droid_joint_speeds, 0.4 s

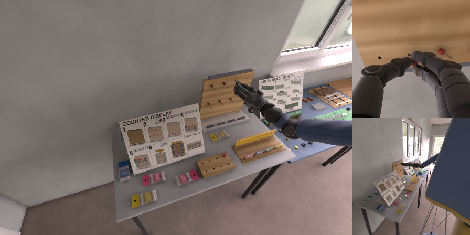R joints 76 73 -113 109 39 -18 -6, 883 -442 1081, 97 24 0, -24 96 18, 0, tips 0 -10 177, 15 10 177, -15 13 179. Torso joints 777. Base. Camera 136 -16 1595, 71 -5 -70, -8 -100 -1

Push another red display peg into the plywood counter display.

[0.00, 0.00, 0.00, -0.04, -0.01, 0.07, 0.03, 1.00, 0.000, 0.000, 0.000, 0.000, 0.000, 0.000, 0.000, 0.000, 0.000, 0.000, 0.000, 0.000, 0.000]
